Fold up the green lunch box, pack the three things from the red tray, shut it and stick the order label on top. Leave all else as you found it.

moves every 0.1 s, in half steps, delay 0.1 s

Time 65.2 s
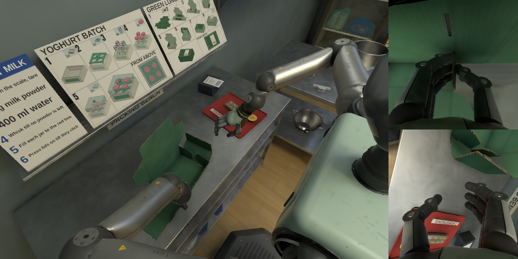C549 R529688410453588505413453511045t500468645i523531646m500531646r477531646e632599424 L456709346455580540434500425000t500510645i523492647m500494647r477497645e448607268

R500498496
hold
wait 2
R502498498
hold
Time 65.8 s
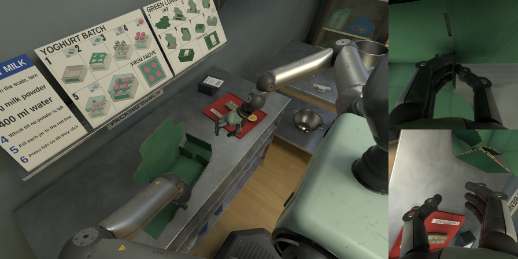C549 R529688409453588506413453511045t500468645i523531646m500531646r477531646e632599424 L456709346455580540434500425000t500510645i523492647m500494647r477497645e448607268

hold
R494536500
R486570497
R477556477 Li500513494m500503499r500509495
R469516456
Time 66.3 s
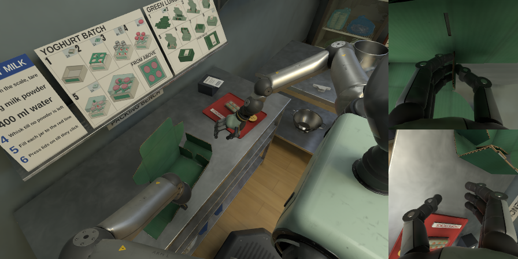C549 R527697409454588505412453511045t500468645i523531646m500531646r477531646e626603426 L456709346455580540434500425000t500510645i523493647m500494647r477497645e448607268

R469488448502500500500
R469476448e441488510
R464478442e428486505
R460488434e416494505
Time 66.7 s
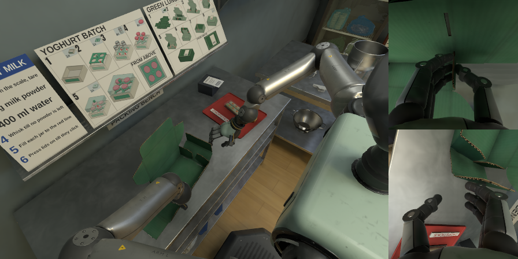C549 R520695398453588506412453511045t500468645i523531646m500531646r477531646e613601427 L456709346455580540434500425000t500510645i523493647m500494647r477497645e448607268

R458494433e410496500
R460498438
R464504442
R466512444
